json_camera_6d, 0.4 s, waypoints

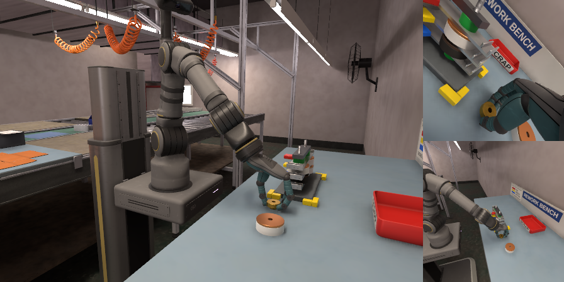R 139 137 584, 3 98 21, 88 7 -46, 21, tips 12 21 104, 17 56 106, 3 54 105. Base. Camera 258, 0 -98 -19
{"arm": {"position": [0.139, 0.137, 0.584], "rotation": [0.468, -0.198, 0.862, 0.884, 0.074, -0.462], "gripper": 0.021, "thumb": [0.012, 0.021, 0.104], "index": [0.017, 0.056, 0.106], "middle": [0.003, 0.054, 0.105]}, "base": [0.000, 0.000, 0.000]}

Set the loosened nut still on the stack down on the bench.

{"arm": {"position": [0.140, 0.137, 0.584], "rotation": [0.467, -0.198, 0.862, 0.884, 0.074, -0.462], "gripper": 0.021, "thumb": [0.012, 0.020, 0.104], "index": [0.017, 0.056, 0.106], "middle": [0.003, 0.054, 0.105]}, "base": [0.000, 0.000, 0.000]}
